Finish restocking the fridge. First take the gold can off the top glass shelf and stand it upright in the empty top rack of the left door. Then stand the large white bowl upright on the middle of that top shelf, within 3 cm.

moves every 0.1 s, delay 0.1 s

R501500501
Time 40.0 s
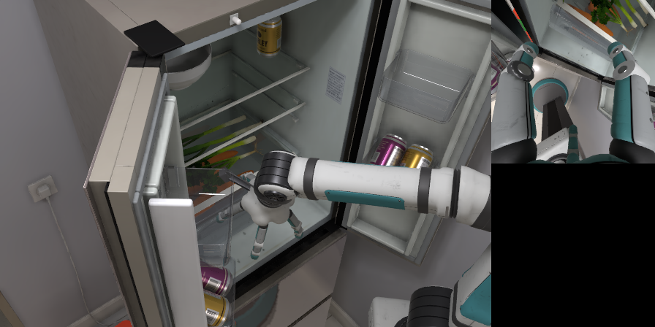C547 R510715412491591540599503516158t500410647i585472647m553573647r447573647l415472647e610646353

R501498503501498499500t500504500i496501500m498497500r502497500l504501500
R501495507502494497500t500507500i493502500m496494500r504494500l507502500
R501493511503490495500t500510500i491503500m494492500r506492500l509503500
R502491515504487494500t500510500i491503500m494492500r506492500l509503500
R502490516505485493500t500508500i490503500m494492500r506492500l510503500
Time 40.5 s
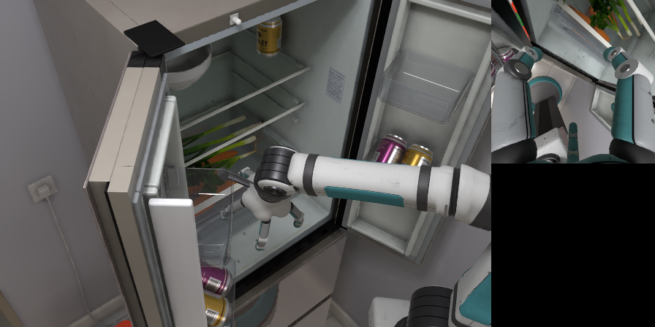C547 R510713416492590542596496527145t500419647i577475647m547565647r453565647l423475647e610646353

R502490517505485492500t500506500i490503500m494492500r506492500l510503500
R501490517505485491500t500505500i490504500m494491500r506491500l510504500
R501491517505485491500t500506500i490504500m494491500r506491500l510504500
R502491517505485491500t500507500i496501500m498497500r502497500l504501500
R502490518505485491500t500508500i496501500m498497500r502497500l504501500
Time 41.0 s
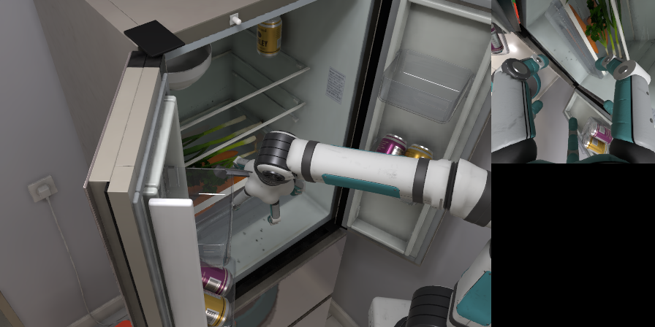C547 R511707426493587549580476555116t500432647i561480647m538552647r462552647l439480647e607645353

R502490518505485491500t500499500i495501500m497496500r503496500l505501500
R501491518505486491500t500509500i480507498m487483498r513483498l520507498
R501491518505486490500t500499500i499500500m499499500r501499500l501500500
R501491518505486489500t500503500i505499500l495499500
R501491517505486490500t500501499i508497500m505507500r495507500l492497500
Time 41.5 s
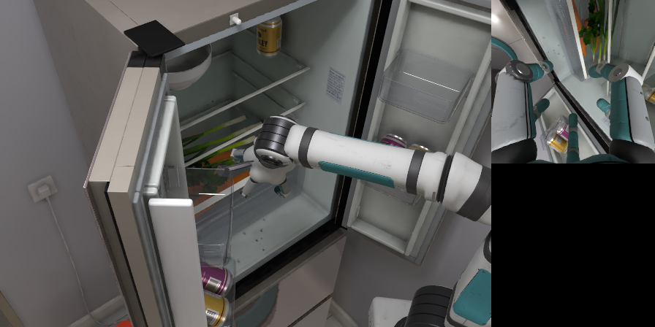C547 R512702436495584554556457571103t500436647i555482647m534547647r466547647l445482647e604645354

R501491518505486490500t500501500i504499500m503504500r497504500l496499500
R501491518504486489500
R501491518504487489500
R501492518505487489500
R500492519505487488500
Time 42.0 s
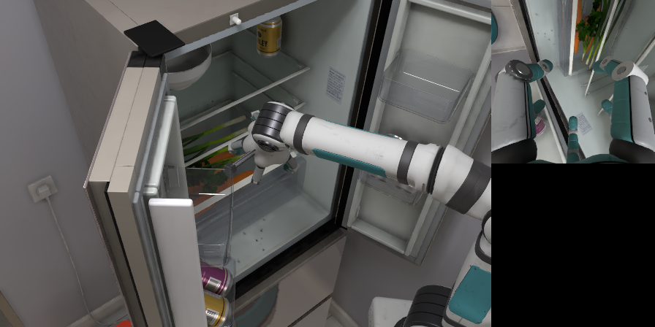C547 R512697445497580559528444578108t500437647i558481647m537550647r464550647l442481647e601645355

R500492519504487488500
R501492518503487488500
R501492518504487488500
R500492519504487488500
R500492519504488487500
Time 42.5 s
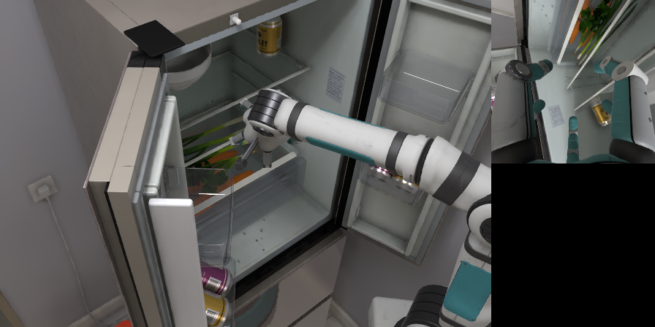C547 R512693456500576565490435576109t500437647i558481647m537550647r463550647l442481647e596644358

R500492519504488487500
R500493519503488487500
R501493519503488487500
R501493519503489487500
R500492519503489487500
